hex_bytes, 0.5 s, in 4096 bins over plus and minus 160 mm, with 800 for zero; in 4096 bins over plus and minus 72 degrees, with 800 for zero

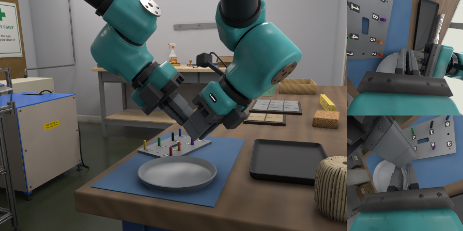R 40 155 565, -61 73 31, 61 18 77, 14. L 18 133 593, 68 73 -6, 66 -65 -37, 4. Camera 224, 0 22 98, 100 2 0

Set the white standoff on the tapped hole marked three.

7427C96C87FF7FC7FFDA58657FD82283681C84FFFF
